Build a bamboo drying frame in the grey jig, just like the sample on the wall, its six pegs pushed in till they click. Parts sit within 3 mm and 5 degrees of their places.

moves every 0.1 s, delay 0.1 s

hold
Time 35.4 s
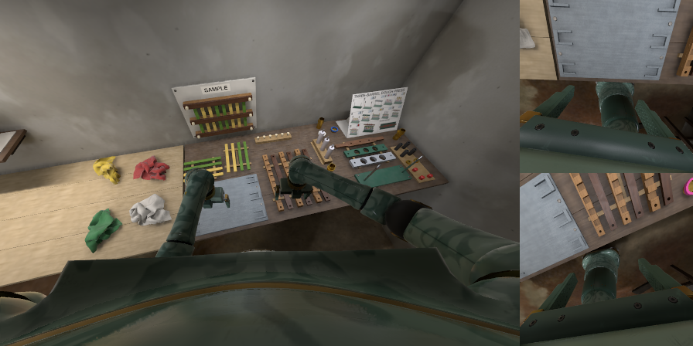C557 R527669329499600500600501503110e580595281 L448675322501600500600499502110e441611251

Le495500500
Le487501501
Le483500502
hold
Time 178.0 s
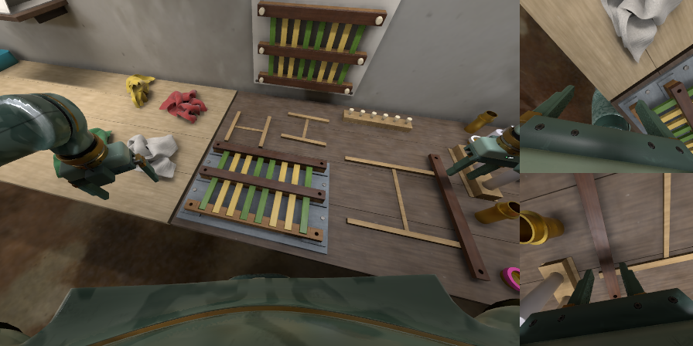C557 R647612322498600500403498524046e631543252 L413600305500600500591500541110e361547254

R500521500
R500525500
R500522499
R500515499
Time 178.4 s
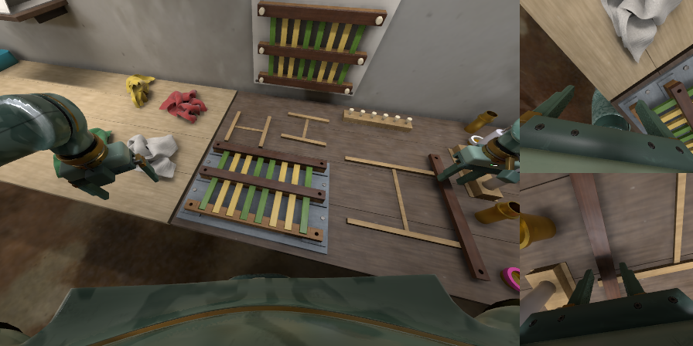C557 R647622321498600499403498524046e630546254 L413600305500600500591500541110e361547254

R500509500
R500504500
hold
hold
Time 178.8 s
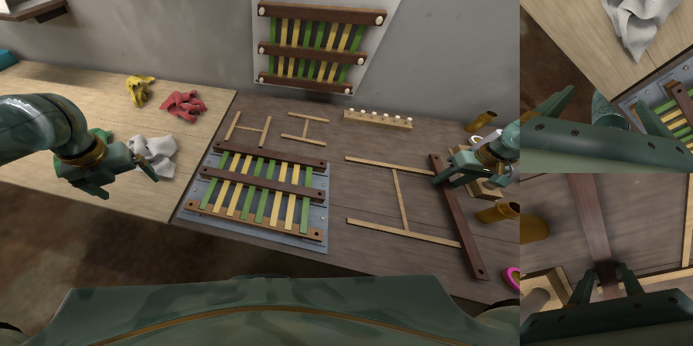C557 R647625321498600500403498524046e630548255 L413600305500600500591500541110e361547254

R500499500500500500460
R500500500500500500460
R500500500500500500471
hold
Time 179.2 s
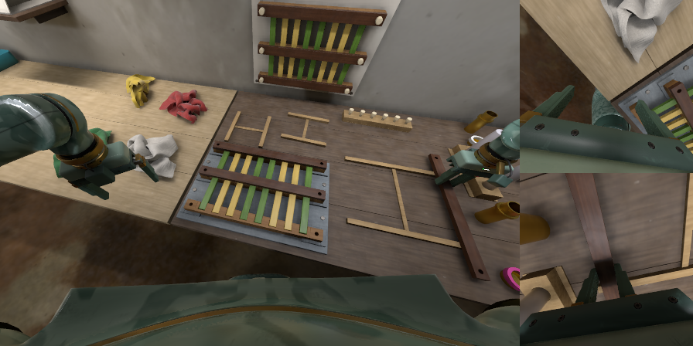C557 R647625322498600500403499524029e630548255 L413600305500600500591500541110e361547254

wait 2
R500491500
R498480501
R490466505500503500500
R479458511500507500500
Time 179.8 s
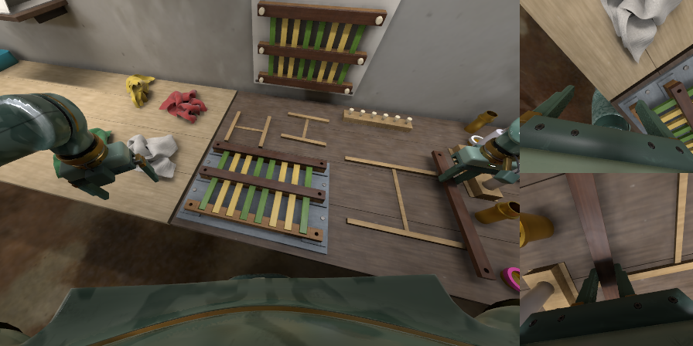C557 R646620322498600500403499525029e630547254 L413600305500600500591500541110e361547254

R464463519500512500500
R451474524500517500500
R442483519500520500500
R438488507500521500500
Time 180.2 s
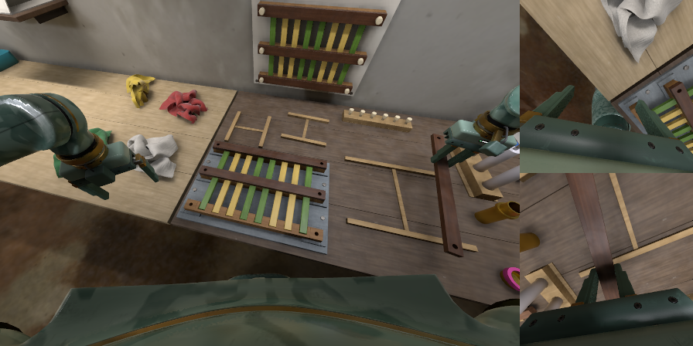C557 R629606330499600501410499544029e630545257 L413600305500600500591500541110e361547254

R438491492500521501500
R441494480500521501500
R449496475500518501500
R458498474499515501500
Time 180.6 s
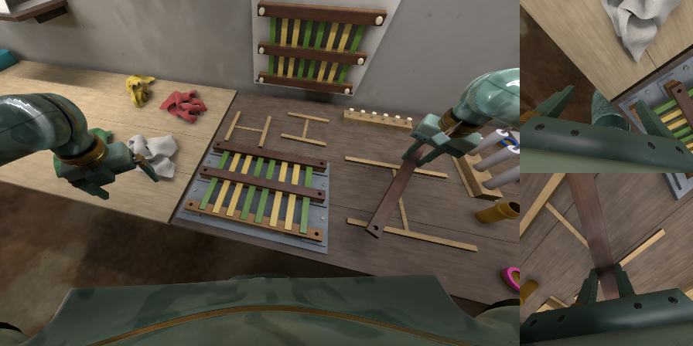C557 R603602326500600502429499570029e630545258 L413600305500600500591500541110e361547254

R469500478499511502500
R479500484499508501500
R488500490499504501500
R494500495499502501500
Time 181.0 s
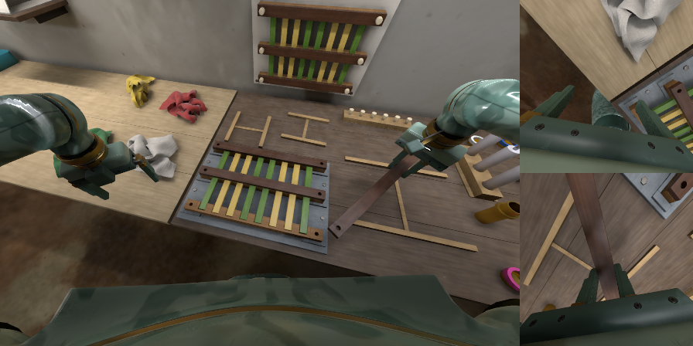C557 R592602318500600501440499580029e630544256 L413600305500600500591500541110e361547254

R498500497
hold
hold
hold
B500498502
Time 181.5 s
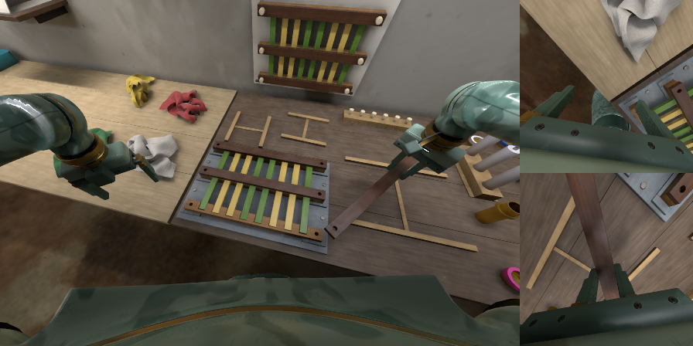C557 R591602317499600501441499581029e630544256 L413600305500600500591500541110e361547254

B498494506
B496487513
B494479520
B493472527
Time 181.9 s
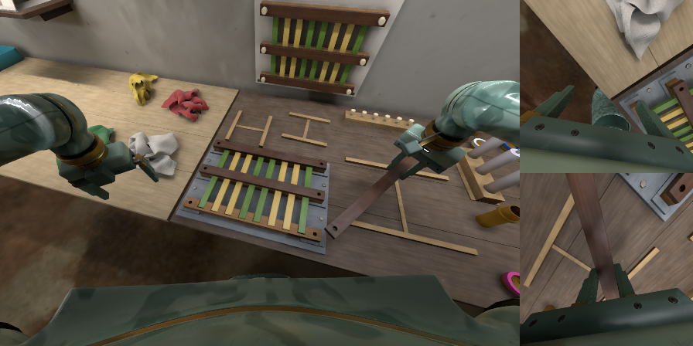C557 R591602317499600501441499581029e630544255 L413600305500600500591500541110e361547255

B491467533
B490462538
B489457543
B488454546
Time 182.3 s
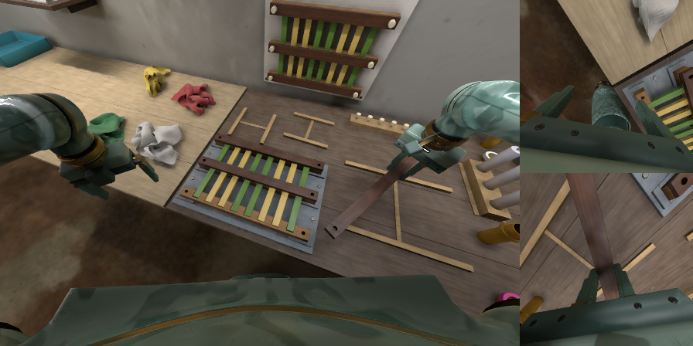C557 R591602317499600501441499581029e629544254 L413600305500600500591500541110e360547257

B488451548
B488450549
B488450550
B487451550
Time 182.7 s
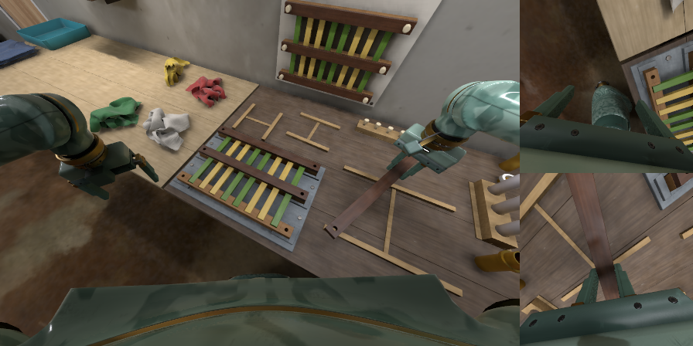C557 R591602317499600501441499581029e628544254 L413600305500600500591500541110e359547257

B488452547
B489455544
B490460540
B490464536
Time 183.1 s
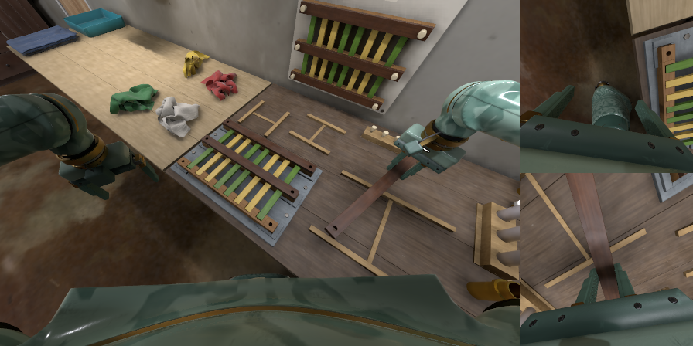C557 R591602317499600501441499581029e628544254 L413600305500600500591500541110e359547257

B492470530
B493476524
B495483517
B497490510
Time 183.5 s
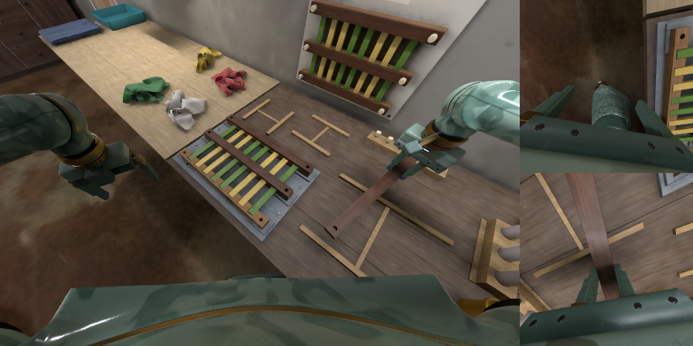C557 R591602317499600501441499581029e629544255 L413600305500600500591500541110e360547255

hold
hold
R491500499500503500500
R480501498500507500500
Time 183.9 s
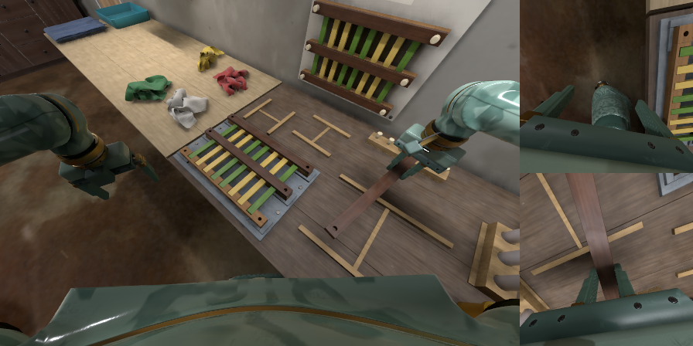C557 R591602317499600501441499581029e630544256 L413600305500600500591500541110e361547254

R464502497500512500500
R449502496500517501500
R439503495500520501500
R436503494500522501500
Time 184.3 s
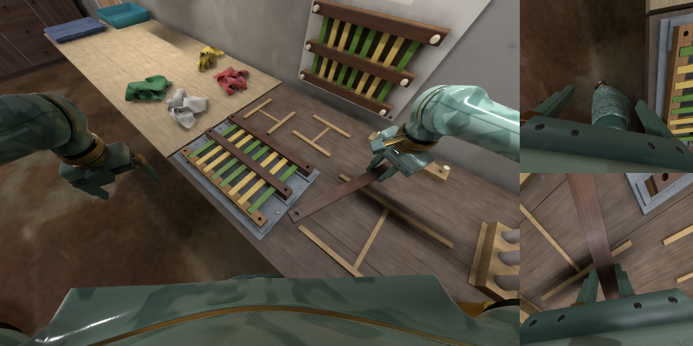C557 R573603316499600501460499592029e627548263 L413600305500600500591500541110e361547254

R435503494500523501500
R434503494499523501500
R434503494499522501500
R434503494500522501500
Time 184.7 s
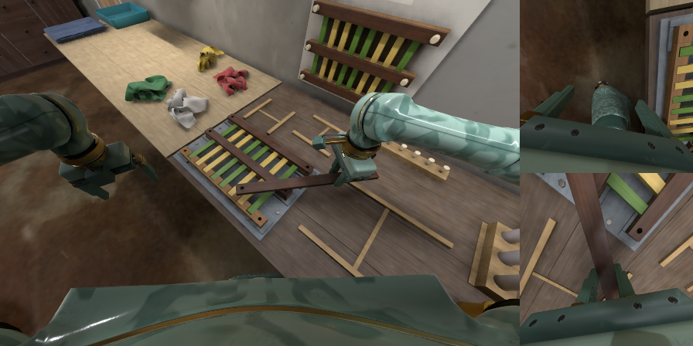C557 R544605314500600501492499600029e614554283 L413600305500600500591500541110e361547254

R435503494500523501500
R434503494500523502500
R434504494500523502500
R434504494500523502500e438501524
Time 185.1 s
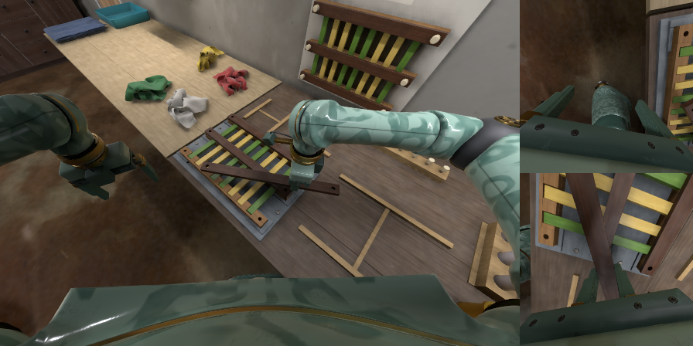C557 R516607311501600501526499597029e591555301 L413600305500600500591500541110e361547254

R435503494500523501500e437501518
R437503494499522501500e439500512
R443503495500520502500e445499506
R452504496500517502500e455501501
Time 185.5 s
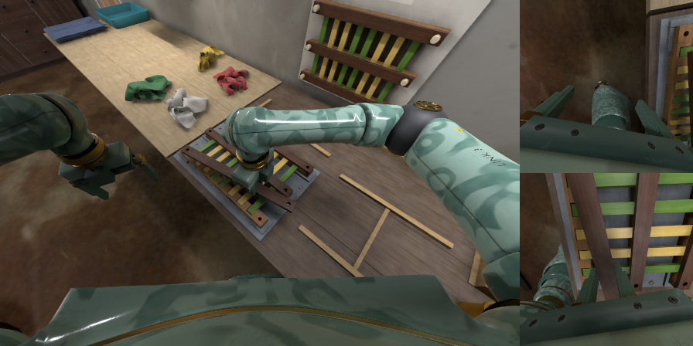C557 R489609309502600500556499583029e564554309 L413600305500600500591500541110e361547254

R467507497500512502500
R480511498500507502500
R491509500500503501500
R497505501
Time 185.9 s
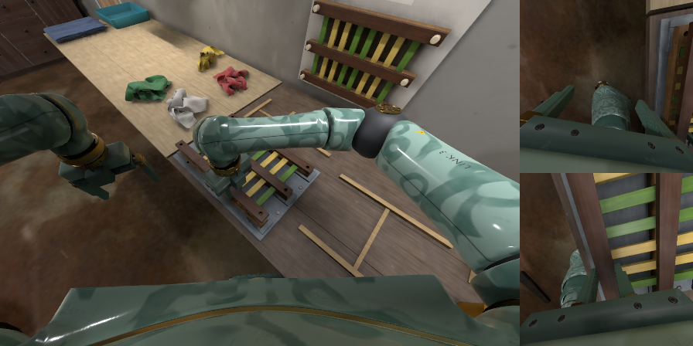C557 R476613307501600500568499573029e549555309 L413600305500600500591500541110e361547254

hold
hold
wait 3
R501500499501501500500
R502501498
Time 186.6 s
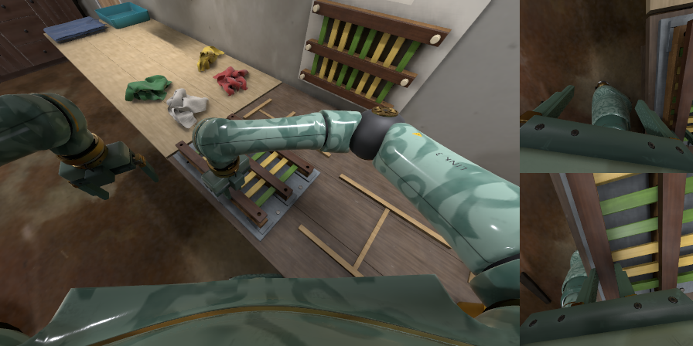C557 R476613308501600500568499573029e548556309 L413600305500600500591500541110e361547254

R502504499
R501508499
R500509500
R500508500
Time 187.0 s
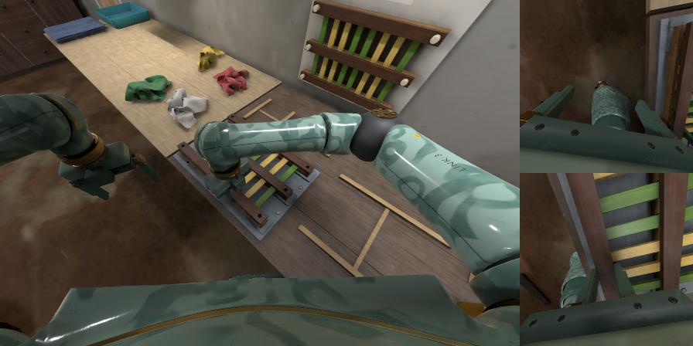C557 R476616307501600501569499572029e549558309 L413600305500600500591500541110e361547254

R501505499
R501503499
R500502500
hold
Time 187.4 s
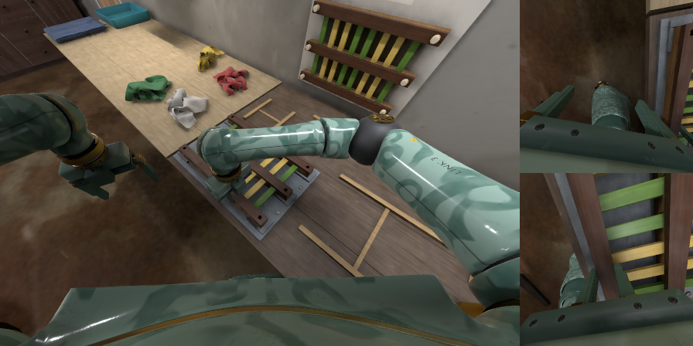C557 R476618307501600501569499573029e549560308 L413600305500600500591500541110e361547254

R500502500
hold
R500502500500500500500
hold
R500502500500500500517
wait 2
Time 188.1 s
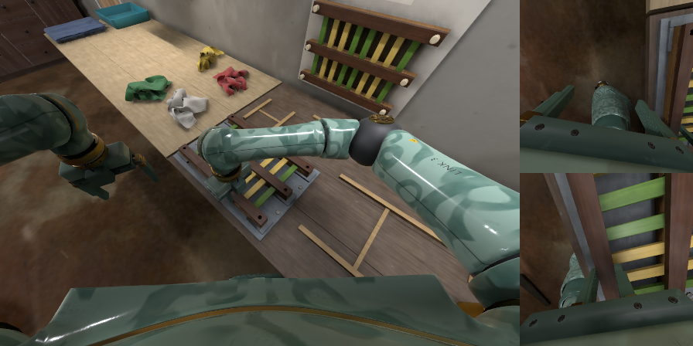C557 R476618308500600501569499573029e549560308 L413600305500600500591500541110e361547254

hold
R500498499
R501491499
R504483500
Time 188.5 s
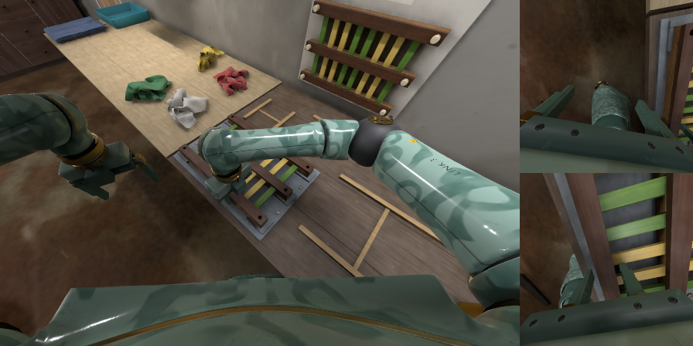C557 R476619307500600501569499573046e549560308 L413600305500600500591500541110e361547254

R520478503500497500500
R538477506500495500497e537486505
R553484507500493500500e551493500
R561493508500492499500e558498493
